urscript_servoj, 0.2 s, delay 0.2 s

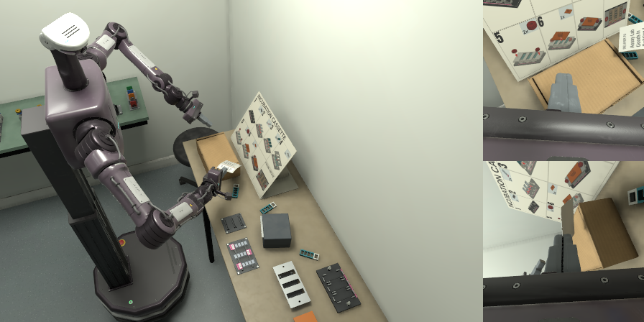R joints 42 61 -96 103 21 4 -34, 498 -108 1023, 65 70 -31, -22 -22 -95, 0. L joints 78 67 -117 116 -4 -20 -100, 513 162 1053, 63 -43 -65, -56 -83 0, 0. Torso joints 919. Base. Camera 227 -1103 2236, 22 63 -75, 94 -33 0
servoj([0.7410, 1.0634, -1.6682, 1.8015, 0.3682, 0.0758, -0.5849]) # right
rq_move(255) # right
servoj([1.3695, 1.1741, -2.0411, 2.0276, -0.0678, -0.3487, -1.7394]) # left
rq_move(255) # left
set_torso([0.919])
set_base([0.000, 0.000, 0.0000])

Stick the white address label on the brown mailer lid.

servoj([0.8976, 0.9294, -1.7094, 1.6583, 0.1600, 0.2925, -0.5840]) # right
servoj([1.3712, 1.1762, -2.0405, 2.0298, -0.0699, -0.3487, -1.7387]) # left
set_torso([0.918])
set_base([0.000, 0.000, 0.0001])
